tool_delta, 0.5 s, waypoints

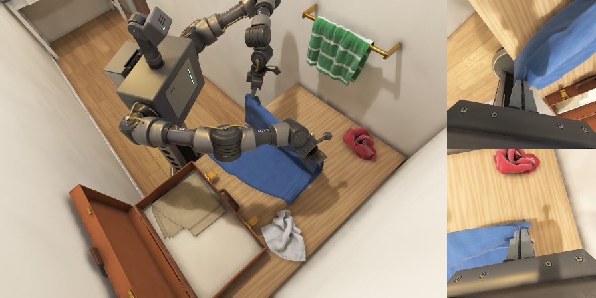R 268 977 470, 40 90 14, 59 -15 -79, 3. L 17 896 790, -22 97 -12, -9 -14 -99, 3. Base. Camera 1927, -12 87 48, 99 14 0

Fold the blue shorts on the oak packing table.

R495500500500500500499 L495504505500500500498
